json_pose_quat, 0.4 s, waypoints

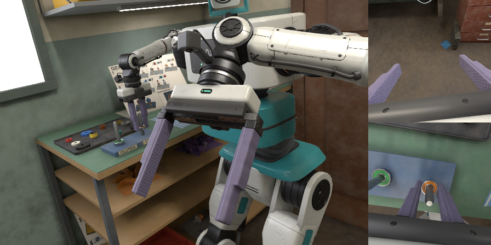R 185 -430 60, 0 0 -100, -99 -11 0, 34. L 511 319 210, 69 20 -69, 29 -96 0, 128. Base. Camera 687 615 429, -53 -78 -31, -79 59 -14
{"right": {"position": [0.185, -0.430, 0.060], "rotation": [0.000, -0.745, 0.668, 0.001], "gripper": 0.034}, "left": {"position": [0.511, 0.319, 0.210], "rotation": [0.055, -0.911, -0.134, -0.387], "gripper": 0.128}, "base": [0.000, 0.000, 0.000]}

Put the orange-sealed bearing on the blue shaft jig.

{"right": {"position": [0.185, -0.430, 0.050], "gripper": 0.028}}
